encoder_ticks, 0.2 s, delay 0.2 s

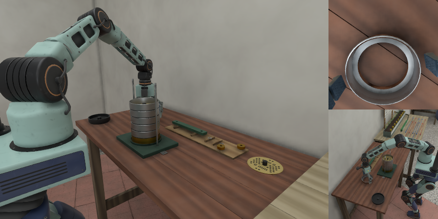R joints -45 59 -21 68 21 56 -28, 553 346 27, 0 0 -100, 76 -65 0, 138. Torso joints 320. Base. Camera -24 -561 373, 59 76 -27, 79 -62 -2
1537,2718,1811,2824,2290,2690,1729,138,320,0,0,2048

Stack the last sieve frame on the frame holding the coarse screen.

1537,2718,1811,2824,2290,2689,1729,98,320,0,0,2048
